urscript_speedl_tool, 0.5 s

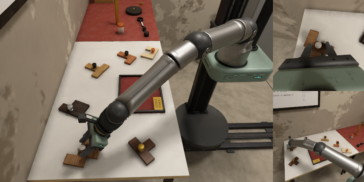R -193 678 369, -62 77 -15, -24 -1 97, 50. Camera 719, 1 71 70, 100 -1 0

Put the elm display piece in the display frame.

speedl(in_tool([-0.001, 0.000, 0.015, 0.01, 0.00, -0.01]), a=5)
rq_move(139)
